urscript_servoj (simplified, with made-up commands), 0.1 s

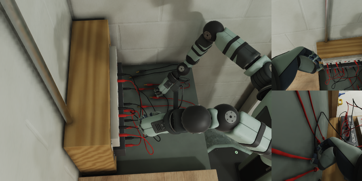R joints 108 51 -6 96 -42 9 -123, 484 -389 1, 51 -26 -82, 53 85 6, 3, tips 14 28 90, 15 51 92, 6 36 62, -8 34 55. L joints 153 -1 34 49 31 -62 29, 585 26 587, 4 -61 -79, -92 -33 20, 9, tips 13 -29 105, 18 -50 105, 3 -50 105, -10 -51 102. Torso joints 751. Base. Camera 639 380 1363, -2 -50 -87, -100 6 -1
right: servoj([1.8800, 0.8986, -0.1001, 1.6831, -0.7297, 0.1554, -2.1492])
right: rq_move(245)
right: set_thumb([0.014, 0.028, 0.090])
right: set_index([0.015, 0.051, 0.092])
right: set_middle([0.006, 0.036, 0.062])
right: set_ring([-0.008, 0.034, 0.055])
left: servoj([2.6789, -0.0167, 0.5859, 0.8526, 0.5337, -1.0906, 0.4983])
left: rq_move(228)
left: set_thumb([0.013, -0.029, 0.105])
left: set_index([0.018, -0.050, 0.105])
left: set_middle([0.003, -0.050, 0.105])
left: set_ring([-0.010, -0.051, 0.102])
set_torso([0.751])
set_base([0.000, 0.000, 0.0000])

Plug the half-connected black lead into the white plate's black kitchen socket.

right: servoj([1.8644, 0.8979, -0.0908, 1.6704, -0.7298, 0.1532, -2.1428])
right: rq_move(249)
right: set_thumb([0.015, 0.026, 0.090])
right: set_index([0.016, 0.048, 0.091])
left: servoj([2.6740, -0.0210, 0.5831, 0.8432, 0.5318, -1.0950, 0.4991])
left: rq_move(227)
left: set_thumb([0.013, -0.028, 0.105])
left: set_index([0.018, -0.051, 0.106])
left: set_middle([0.004, -0.050, 0.105])
set_base([0.000, 0.000, 0.0005])
